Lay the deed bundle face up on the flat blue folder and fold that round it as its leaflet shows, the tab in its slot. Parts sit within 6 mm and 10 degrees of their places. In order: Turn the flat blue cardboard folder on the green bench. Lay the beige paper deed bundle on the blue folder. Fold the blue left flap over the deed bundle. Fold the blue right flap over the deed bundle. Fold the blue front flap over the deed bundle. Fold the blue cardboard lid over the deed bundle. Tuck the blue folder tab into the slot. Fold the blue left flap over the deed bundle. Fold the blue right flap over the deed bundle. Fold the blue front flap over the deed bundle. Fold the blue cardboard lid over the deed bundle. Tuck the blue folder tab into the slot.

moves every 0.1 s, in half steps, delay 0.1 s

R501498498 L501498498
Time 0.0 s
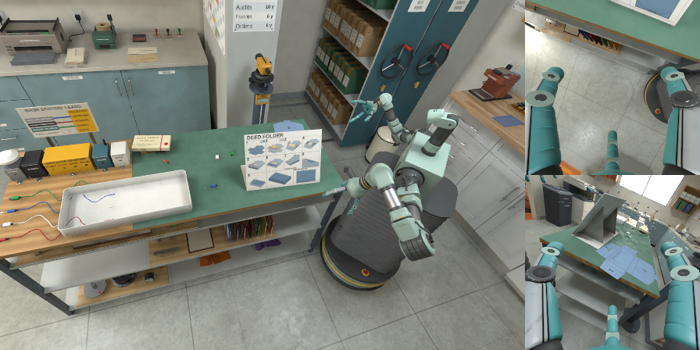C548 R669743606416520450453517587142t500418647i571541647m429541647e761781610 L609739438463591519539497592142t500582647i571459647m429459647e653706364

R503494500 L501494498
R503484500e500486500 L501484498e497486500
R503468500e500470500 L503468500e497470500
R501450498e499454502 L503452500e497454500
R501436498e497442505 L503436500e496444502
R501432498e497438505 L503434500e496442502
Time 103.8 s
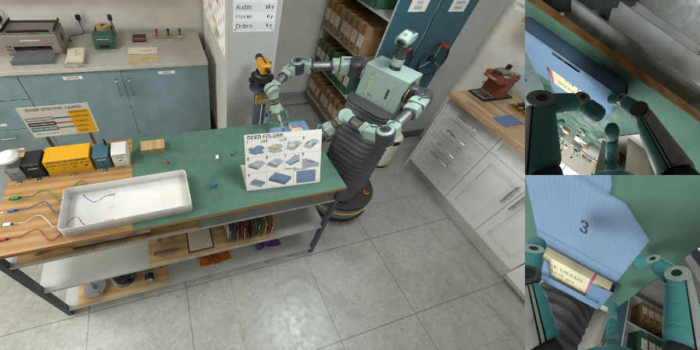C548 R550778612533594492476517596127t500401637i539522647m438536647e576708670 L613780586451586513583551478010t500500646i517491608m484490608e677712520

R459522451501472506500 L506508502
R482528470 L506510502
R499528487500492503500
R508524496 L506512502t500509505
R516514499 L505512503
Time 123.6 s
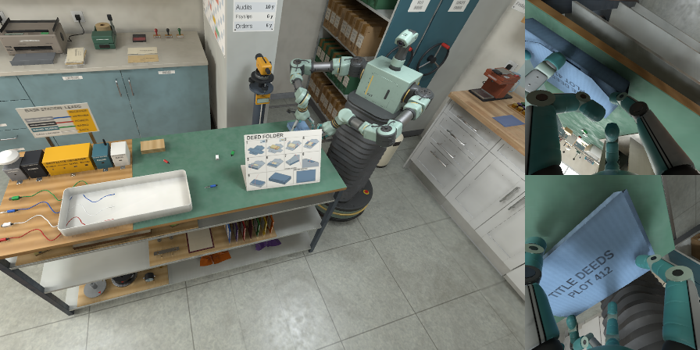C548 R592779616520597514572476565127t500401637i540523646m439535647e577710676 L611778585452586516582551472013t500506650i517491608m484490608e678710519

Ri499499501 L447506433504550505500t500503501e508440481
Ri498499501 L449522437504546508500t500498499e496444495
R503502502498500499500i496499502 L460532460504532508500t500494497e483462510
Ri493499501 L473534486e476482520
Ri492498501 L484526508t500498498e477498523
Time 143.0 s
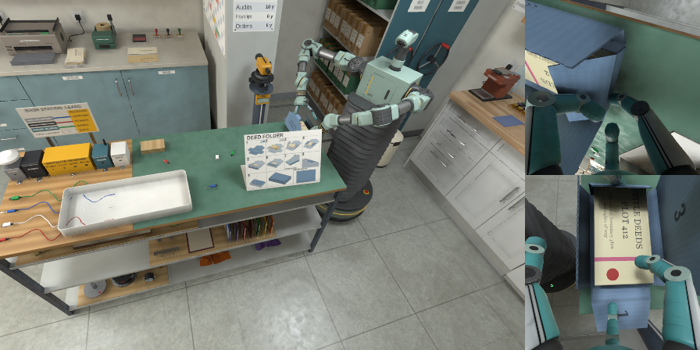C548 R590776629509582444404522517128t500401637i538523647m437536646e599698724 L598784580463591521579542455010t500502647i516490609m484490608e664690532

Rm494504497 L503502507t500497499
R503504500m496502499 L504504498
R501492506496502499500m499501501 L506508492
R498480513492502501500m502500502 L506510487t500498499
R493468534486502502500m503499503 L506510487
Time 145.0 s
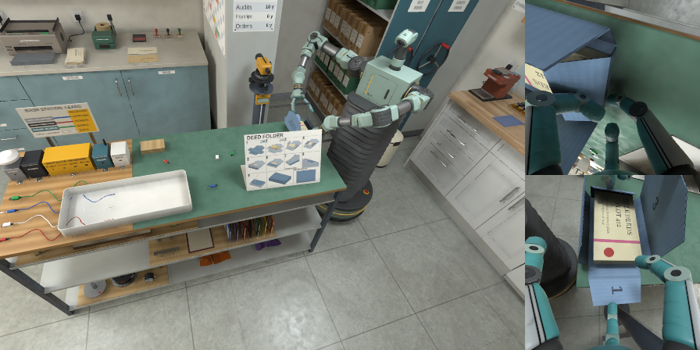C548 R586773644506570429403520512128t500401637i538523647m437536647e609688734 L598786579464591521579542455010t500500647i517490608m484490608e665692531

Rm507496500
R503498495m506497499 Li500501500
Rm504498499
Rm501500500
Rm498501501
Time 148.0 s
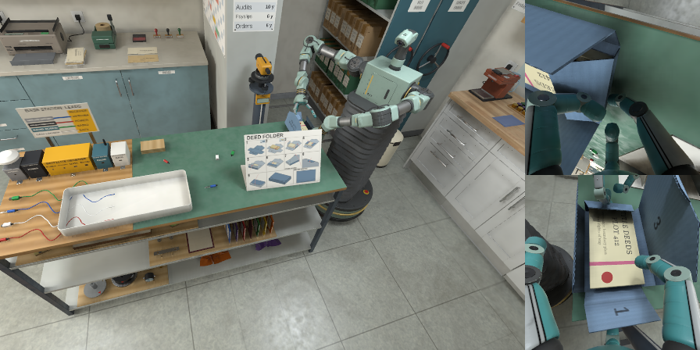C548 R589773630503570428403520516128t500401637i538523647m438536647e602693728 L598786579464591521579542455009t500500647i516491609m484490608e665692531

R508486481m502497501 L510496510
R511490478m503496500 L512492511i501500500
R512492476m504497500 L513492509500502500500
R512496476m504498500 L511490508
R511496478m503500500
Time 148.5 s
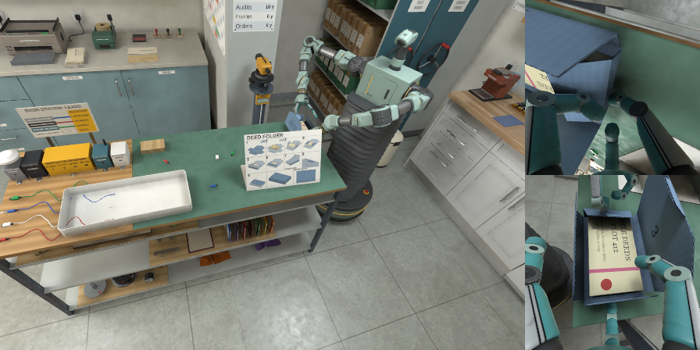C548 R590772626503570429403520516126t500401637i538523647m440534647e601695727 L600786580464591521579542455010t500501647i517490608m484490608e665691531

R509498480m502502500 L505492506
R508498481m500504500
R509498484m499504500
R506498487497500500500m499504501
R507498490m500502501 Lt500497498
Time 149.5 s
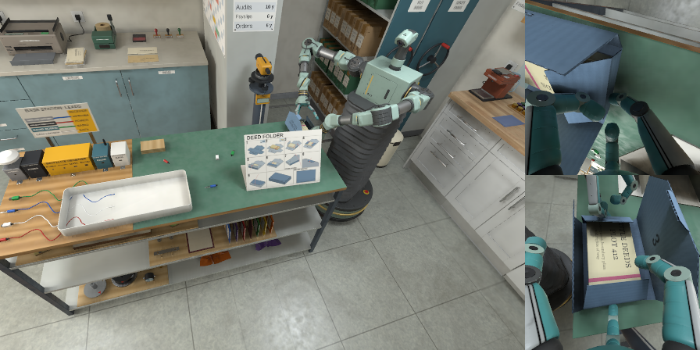C548 R590771623503570429403520516128t500401637i538523647m437537647e600696726 L600785580464591521578542454010t500501647i517490609m484490608e666690530

R493484541m512489501 L530478467498500499500
R492474539m504496499 L536466469498500496500t500500499
R494466530m495506498 L538458478496500495500t500502501
R498466516m490510498 L532460489
R501470506m491509499 L524468497
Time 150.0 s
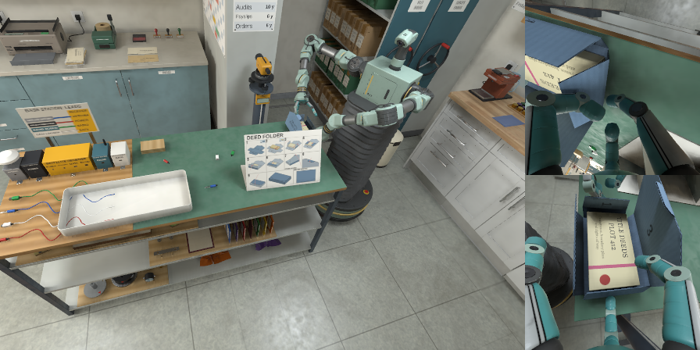C548 R589768630503569428403520516120t500401637i538523647m446528648e604690730 L606780575465592520579540454010t500499646i517490608m484490608e670684526

L515480503
L509488504
hold
hold
hold
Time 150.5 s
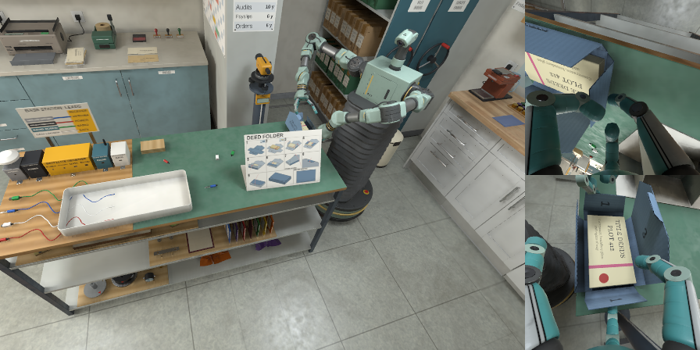C548 R588765630503569428403520516126t500401637i538523647m439535647e605689730 L608777575466592520579539454009t500500647i517490608m484490608e670681525

R506496495500500503500 L509502511
R509494487501500506500 L513506524
R513492478 L511506532500498497500
R516490467 L503500534501498496500
R516492460 L496496534502498494500
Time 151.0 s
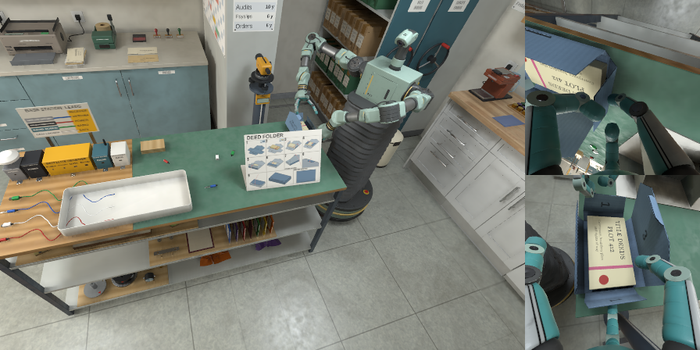C548 R589765628501570428403518516127t500401637i538523647m439535647e604690729 L609778578467592519580539454009t500500647i517490608m484490608e669682527

R518496457 L493494534502498494500
R517500458 L491498533502498494500
R515504462 L493500531502498494500
R515504469 L492502529502498494500
R513506475 L494504525502498494500
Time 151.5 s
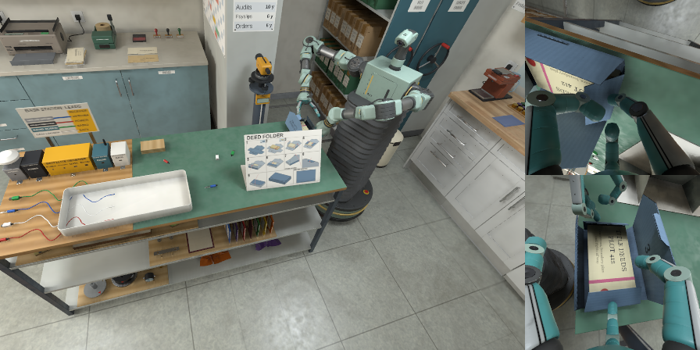C548 R592765621501570428403518516127t500401637i538523647m439535647e600695725 L607778585470593520582536455009t500500647i517490608m484490608e665682532

R511506481 L496504519502498494500
R508506486 L497504515502498494500
R507506490m499500500 L499504509502498494500
R506506492 L500504507503498495500
R506504492m499499500 L501504506503500495500
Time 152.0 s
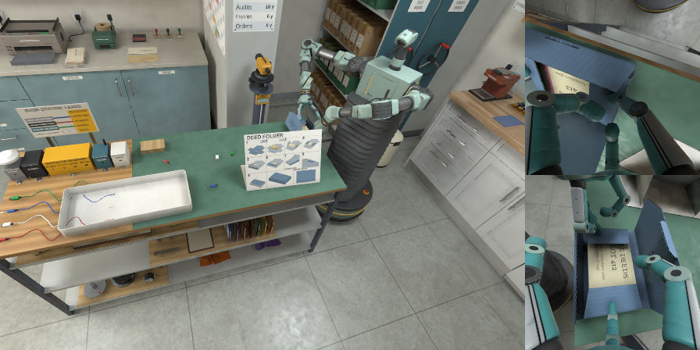C548 R593767617501570428403518516127t500401637i538523647m439536647e598698723 L606779588474594521584532457010t500500647i517490608m484490608e663684535

R507504493 L499502504502500494500
R506502495m500499500
Rm501499500
hold
Rm501500500
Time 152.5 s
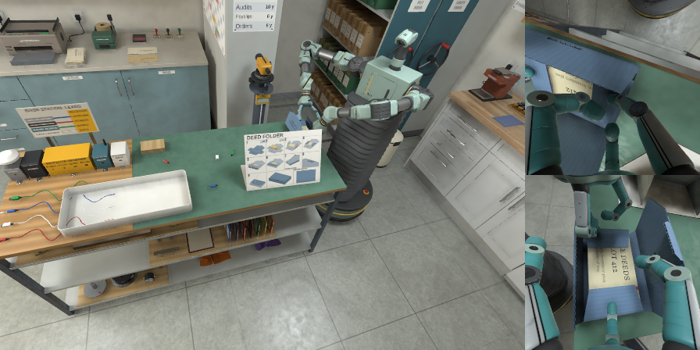C548 R593768616501570428403518516127t500401637i538523647m439535647e598699723 L605780589477595522585530457010t500500646i517490608m484490608e663685535

Rm501501500
Rm500502500
R501496498500504497500m500503500
R487496498500520483500m499502500 Lt500501501
R472494495500540468500m498502500
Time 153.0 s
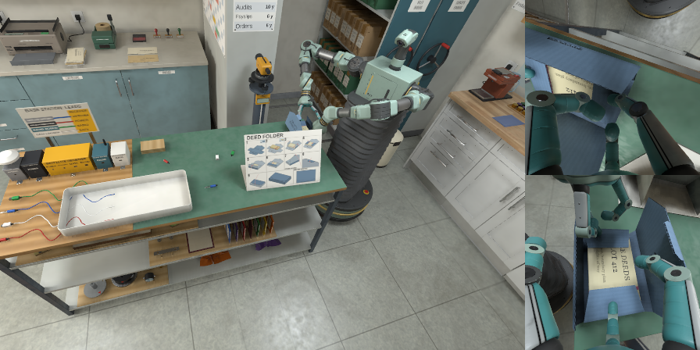C548 R593768616501570428404520518127t500401637i538523647m439537647e598699723 L605780589477595522585530457010t500500646i517490608m484490608e663686535

R460494494499556463500m497500500
R459496496501564464500m497499500
R463500493509566477500m498497500
R469506488522564489500m499496500 L504498501
R472510480537558499500m501496499e454548431 Lt500501500
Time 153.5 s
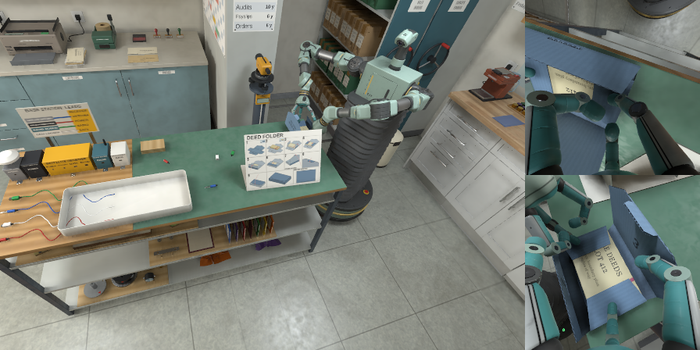C548 R585768615488574433424536554127t500401637i538523647m437534647e596701720 L605780589477595522585530457010t500500647i517490608m484490608e663686535

R477514474549552507500m502498499e434550392
R481516472557540513500m503501499
R487518469560528515500m503505499
R494518474559516517500m502507500
R502518477552508517500m500508500e449510357
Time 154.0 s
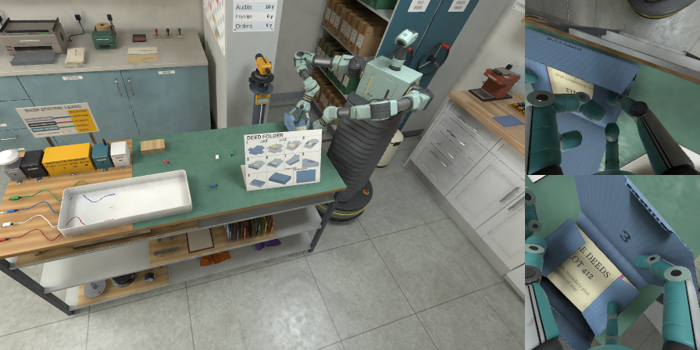C548 R580773611469589468440508579126t500401637i538523647m441536646e583711697 L605780589477595522585530457009t500500647i517490608m484490608e663686535

R507516480546502518500m498506501e454474365
R507512483539498518500m497501502e461452375
R504510488532496517500m495495502e470444393
R503506492522496513500m494489502e482454419
R502504497515498510500m495485500e489464439 L504494498500498500500
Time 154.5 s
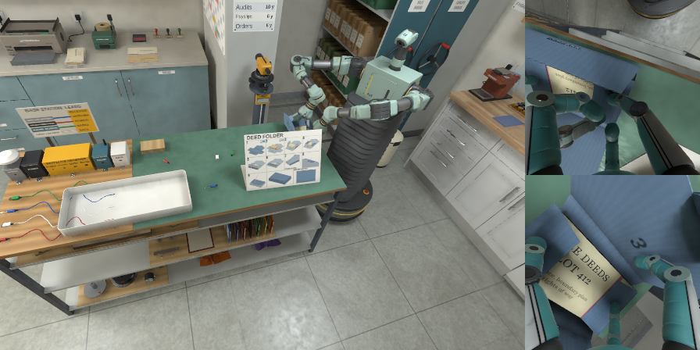C548 R580776609459591491440481578129t500401637i538523647m437539648e576704675 L605780589477595522585530457010t500500647i517490608m484490608e662685536

Rm496484498 L510484492500494500500
R504502501m493488496 L521474481500488500500
Rm493495495 L539470469497482500500
Rm498502496 L554474465496476499500
Rm502511498 L568482472495470497500t500499500
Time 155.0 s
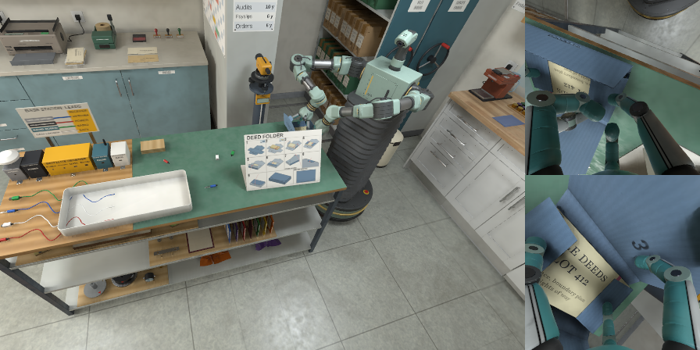C548 R580776608457590494440476577128t500401637i538523647m433527644e575701670 L610776585476595519588530464010t500501647i517490608m484490608e665680532

Rm506515500 L574488489493466495500
R503498500500500500500m509514503 L574496506492462494500
Rm516511504 L568500521492460494500
Rm513504505 L559504531493460493500
L544508538493462493500
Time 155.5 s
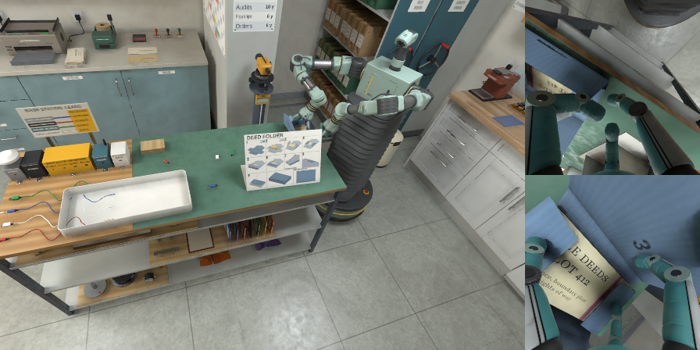C548 R580776608457590494440477577127t500401637i538523647m447547647e575701671 L623775585476597508596525486010t500500647i517490608m484490608e666675533

L527510541493464493500
L514512539495468494500
L505510535495474494500
L502506526495480497500
L501502516
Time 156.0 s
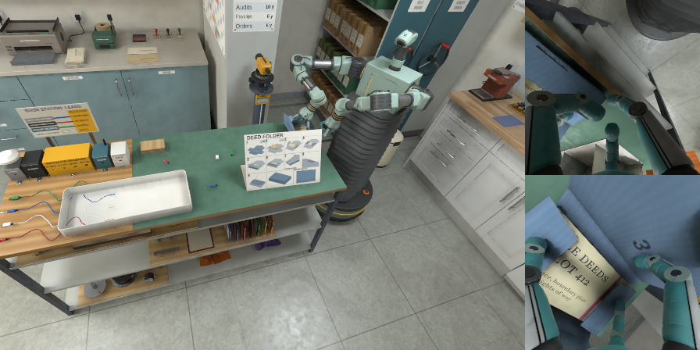C548 R580776608457590494440477577124t500401637i538523647m451546649e575701670 L626778592479598499598521505010t500500647i517490608m484490608e661677542

hold
L503498502500498500500
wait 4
R503498502
R502498504
hold
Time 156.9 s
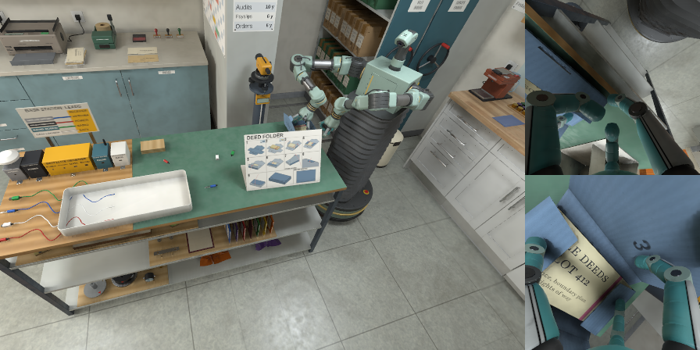C548 R580776608457590494440477577124t500401637i538523647m451545649e575701671 L625778592480598498598521507010t500500647i517490608m484490608e660677543

hold
hold
hold
hold
R503498500 L483496500
L465494497e497512500
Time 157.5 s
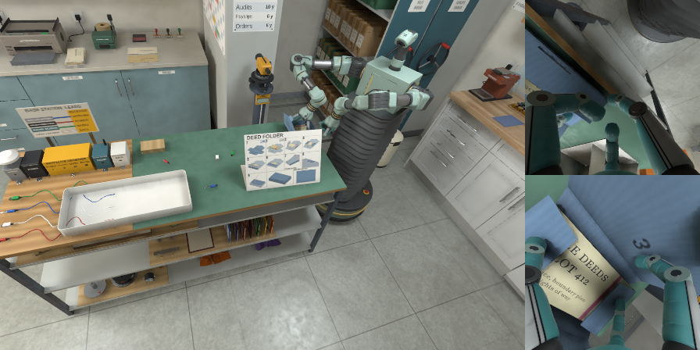C548 R580776609457590494440477577124t500401637i538523647m451545649e575701671 L625778592480598498598521507010t500500647i517490608m484490608e660677543

L457494494500506507500e501524488
L463494491499512512500e506524477
L472496488500516517500e509518477
L476496488501518520500
L479500488501520520500
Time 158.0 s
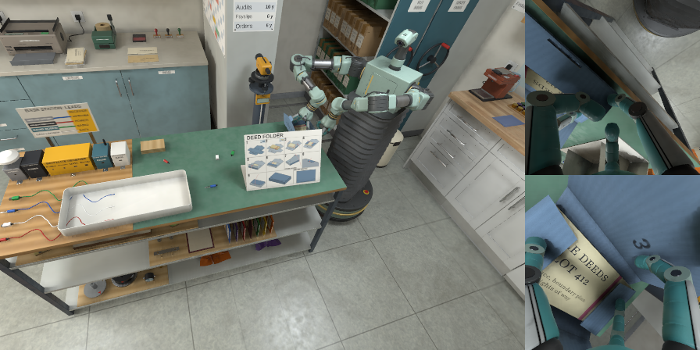C548 R580776609457590494440477577124t500401637i538523647m451545649e575701671 L618777591474597500597526501010t500500647i517490608m484490608e661680540

L481502489501520520500t500501500
L483506490501520520500
L487506491501520520500
L493506493502520521500
Rm488490498 L499506494503518520500
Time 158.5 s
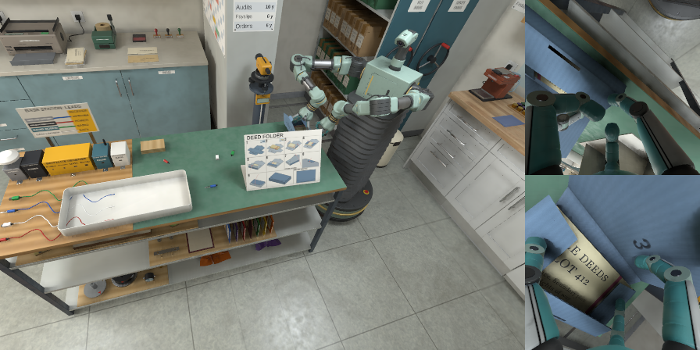C548 R580776609457590494440477577124t500401637i538523647m451545649e575701671 L614778589462592504592539489009t500500646i517490608m484490608e663682536

Rm486489497 L501506496503518520500
Rm486490497 L502506497505518518500
Rm486492495 L502508497502514514500
Rm487494495 L501510498
Rm489496496 L503510500
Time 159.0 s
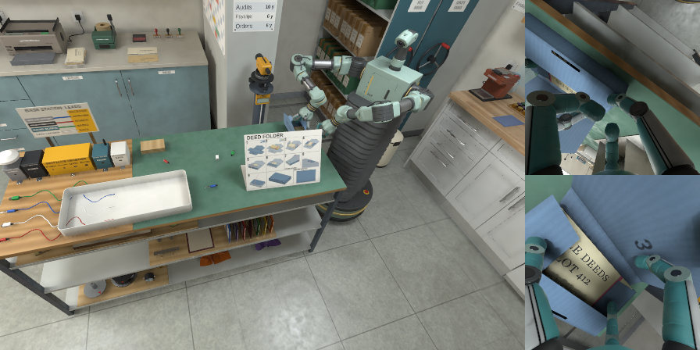C548 R580776609457590494440477577128t500401637i538523647m436533645e575701671 L613779589452587512585549480010t500499646i517490608m484490608e666687531

Rm496501499
Rm505506503
Rm513511505 Lt500504503
Rm516510506
Rm519509504 Lt500505503
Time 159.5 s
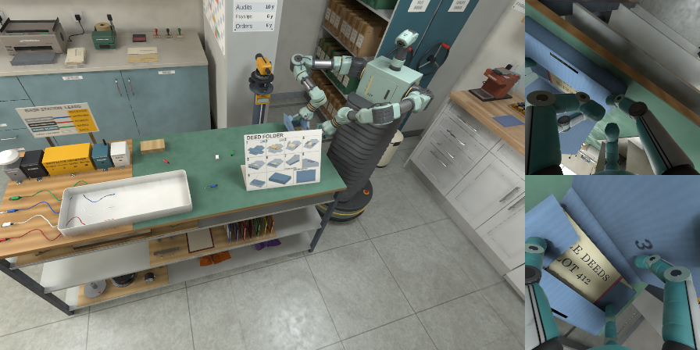C548 R580776609457590494440477577129t500401637i538523647m437539646e575701671 L613780589451587512584550479011t500497645i517490608m484490608e666688530

Rm516502503 Lt500506504
Rm505495501 Lt500507504
Rm493492499
Rm488493497 L500504500t500508504
Rm488496497
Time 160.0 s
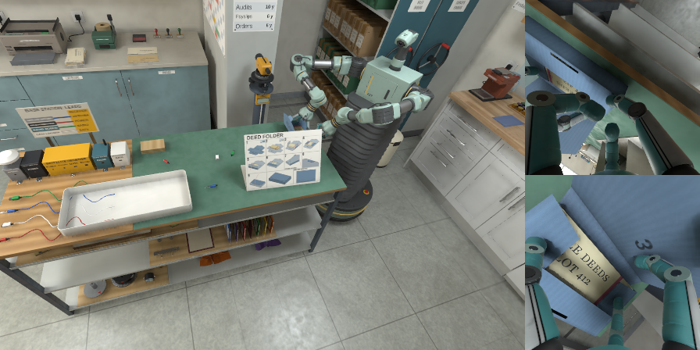C548 R580776609457590494440477577122t500401637i538523647m448538649e575701671 L613780589451587512584550479011t500497646i517490608m484490608e666688530

Rm484496494 L500506500t500509504
R504492505498502499500m483497493 L500506500
R512472521499504494500m484498493 Lt500509504
R520448544496510488500m492501497 L500506500t500510505
R526418574492520473500m504503502
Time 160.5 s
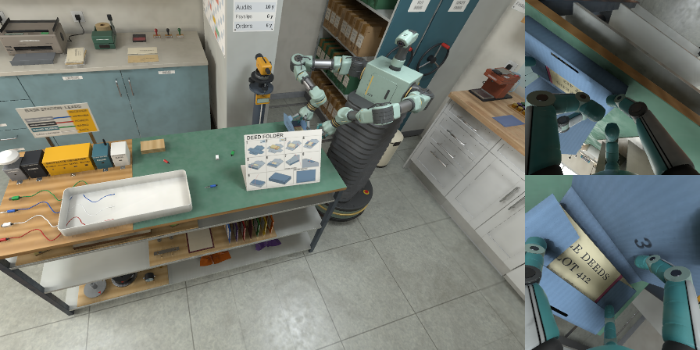C548 R581775610459591494441478578133t500401637i538523647m427532641e575699674 L613780589451586512584550479011t500498645i517490608m484490608e666688531

R525402593489530460500m511503505
R514400595487540449500m511501505 Lt500511506
R498410582485544441500m508500503
R480426559483546437500 Lt500512506
R463442535482546436500
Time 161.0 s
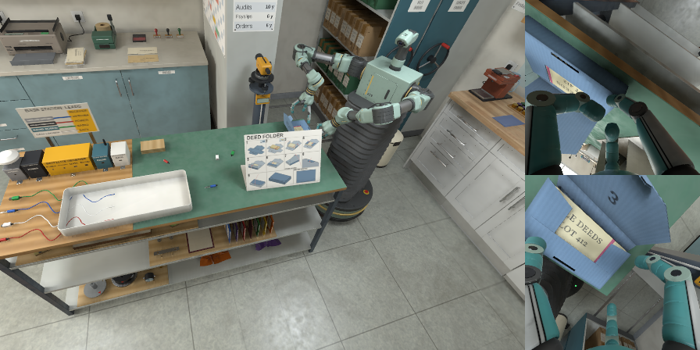C548 R584758627485599493457499590128t500401637i538523647m437536646e583693701 L613780589451586512584550479011t500498646i517490608m484490608e666688530

R446456514482546436500 Lt500512506
R432468496482546436500
R420478478482548436500 Lt500513506
R413490461482548438500
R419506445483544441500
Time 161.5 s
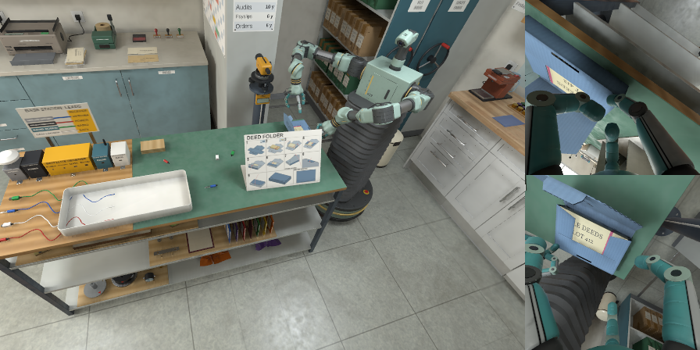C548 R574751628523595480492523597127t500401637i538523647m438536646e584694704 L613780589451586512584550479010t500499646i517490608m484490608e666688530

R433518436485540448500 Lt500514506
R457528436487532459500
R477530442491524471500
R493522461494514484500 Lt500514507
Ri501498500
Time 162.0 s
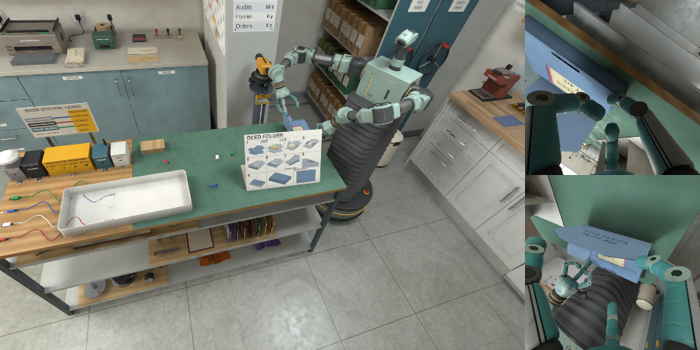C548 R563755616544582464522529593128t500401637i539524647m438536646e580699692 L613780589451586512584550479010t500499646i517490608m484490608e666688530

Ri501496499
Ri500494499
Ri499493499
Ri498495500 Lt500514507
Ri497498502
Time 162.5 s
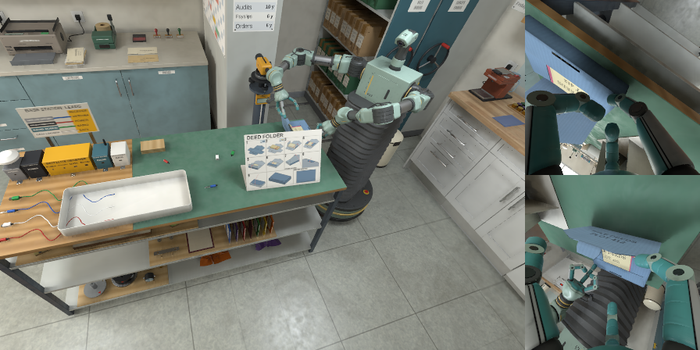C548 R563756614545581462525529592127t500401637i540519645m438536646e579699691 L613780589451586512584550479010t500499646i517490608m484490608e666688530

Ri496502503 Lt500515507
R502488501500496500500i497507503 Lt500515506
R499470502502488501500i498510502 Lt500516506
R484462501502476504500i502512501
R465462497504462505500i505509499
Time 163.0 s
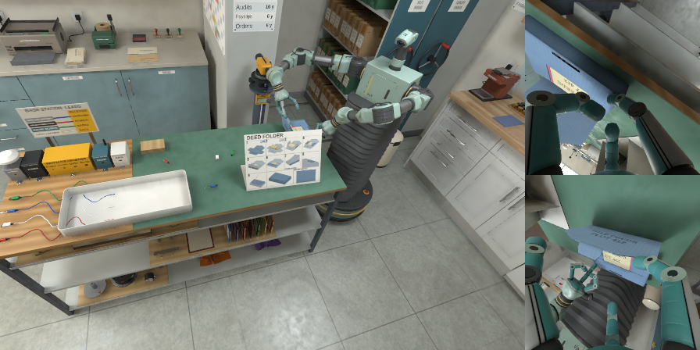C548 R563754614546581464522529593127t500401637i536525648m438536646e579698690 L613780589451586512584551479010t500499647i517490608m484490608e666688530

R450476491503454507500i504499498
R443498487505450506500i502494498
R449518486503456507500i500492499
R459530488504464505500
R473528493502476504500
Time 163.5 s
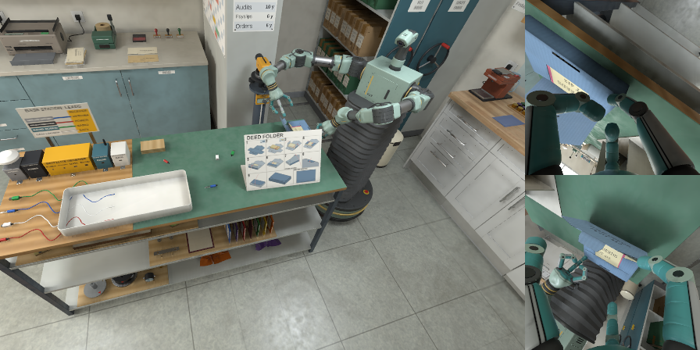C548 R553752613551584480493527596128t500401637i539524647m438536646e575695671 L613780589451586512584551479010t500500646i517490608m484490608e666687530

R485520497
R496508499500494503500
R500502500 Lt500516507
hold
hold
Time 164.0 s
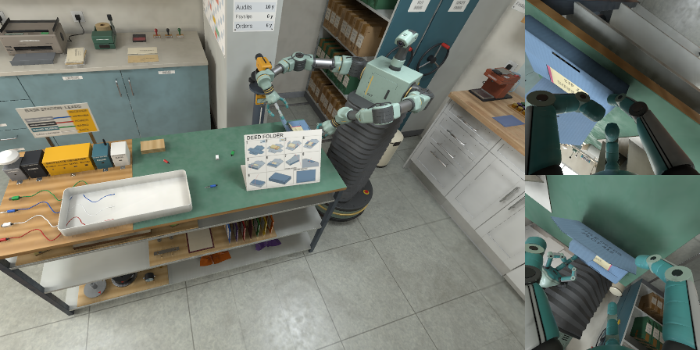C548 R550756613551585484485527595128t500401637i539523647m438536646e575695666 L613780589451586512584551479010t500500646i517490608m484490608e666687530

R510514497499506494500
R518530495495510489500
R527536500495516487500
R535530505495518487500
R539518510495518489500
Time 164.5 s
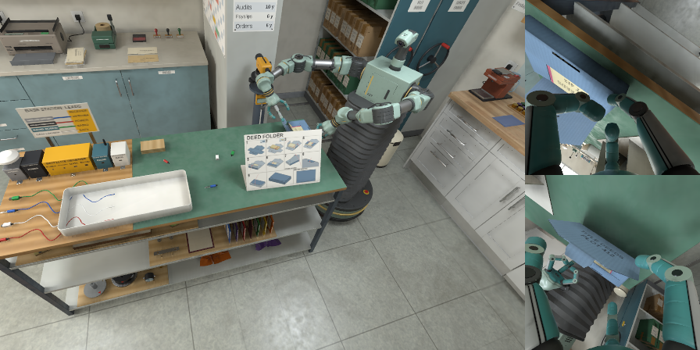C548 R553760612554581479493529595128t500401637i539523647m438536646e575700668 L613780589451586512584551479010t500500646i517490608m484490608e666687530

R542508513497518490500
R554486514497532493500e514506588
R567466513496548495500e526496623
R579458516496564495500 Lt500517507
R587464519495572494500
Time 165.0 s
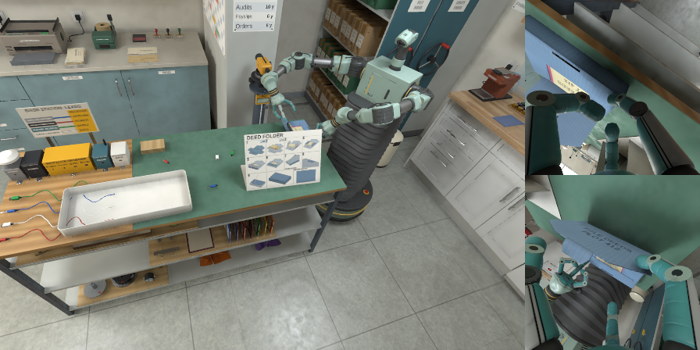C548 R563759614551579465516531594128t500401637i539523647m438536646e578701688 L613780589451586512584551479010t500500647i517490608m484490608e666687530

R590476522496576495500
R589490519498576496500
R588506518502572501500
R586520514509566504500
R580532508519554508500i499500500
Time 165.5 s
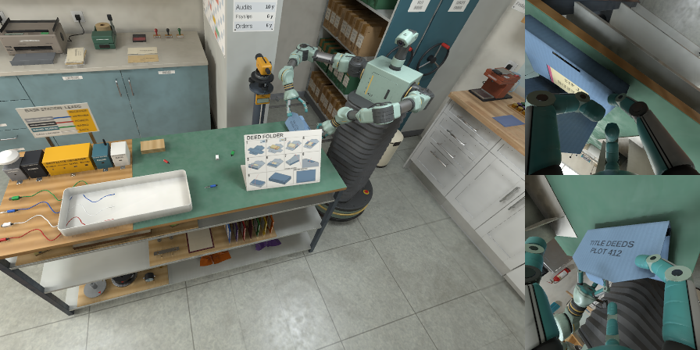C548 R579758618528579446558531575128t500401637i539522647m438536646e590699713 L613780589451586512584551479010t500500647i517490608m484490608e666687530

R574542503529540511500 Lt500516507
R561544497537524514500i498501500
R551544494543514516500
R540542492545506517500i499502500
R531538490545504517500
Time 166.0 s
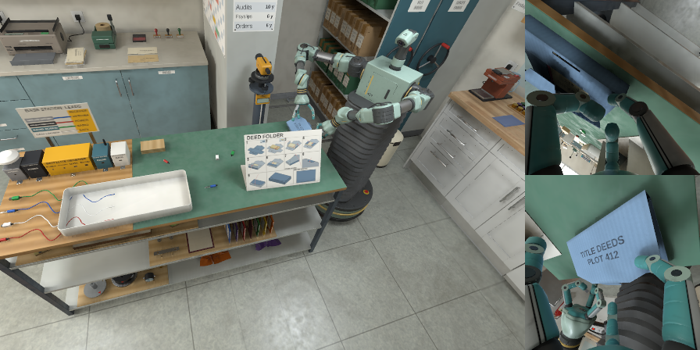C548 R590767618512592463569519570127t500401637i538523647m438536646e587700708 L613780589451586512584551479009t500500647i517490608m484490608e666687530

R520526492534502511500i501502500
R512514496i502501500
R506504499509500504500i504500500
Ri504499500
Ri504499500
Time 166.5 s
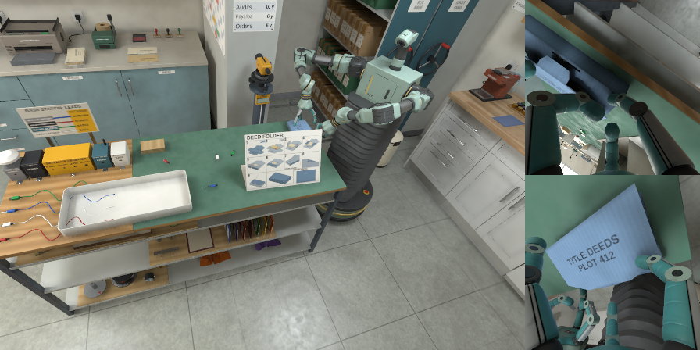C548 R593771618507597477568512572128t500401637i540523646m438536646e583702700 L613780589451586512584551479009t500500647i517490608m484490608e666687530

Ri503499500
R501500498504502498500i501499500
R495510497526508491500i498500500e478496448
R487520494553516484500i495501501
R484528488573512480500i494502501
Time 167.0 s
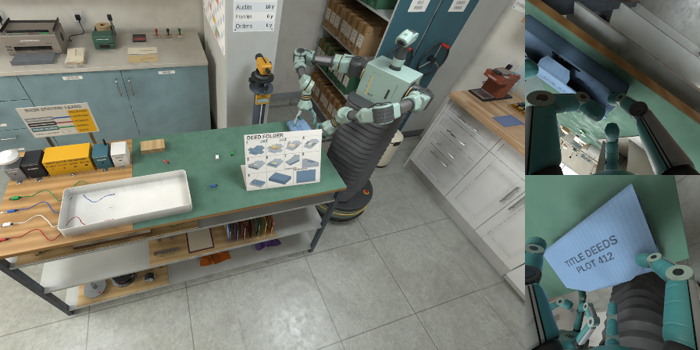C548 R592773618510599486571502571128t500401637i540522646m438536646e581702694 L613780589451586512584551479009t500500647i517490608m484490608e666687530

R485530482579506482500i494503501
R494524484565498487500 Lt500515506
R504516488548496495500i500501500
R512508496531496505500i504499499
R520504499518492513500i508497498
